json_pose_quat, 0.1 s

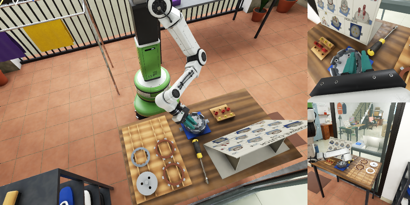R 760 36 92, 57 55 -61, 70 -71 0, 20. Base. Camera 1072 -222 884, -55 10 -83, 28 96 -7
{"arm": {"position": [0.760, 0.036, 0.092], "rotation": [0.165, -0.831, -0.340, -0.409], "gripper": 0.020}, "base": [0.000, 0.000, 0.000]}

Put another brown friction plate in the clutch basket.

{"arm": {"position": [0.765, 0.007, 0.102], "rotation": [0.136, -0.852, -0.281, -0.419]}}
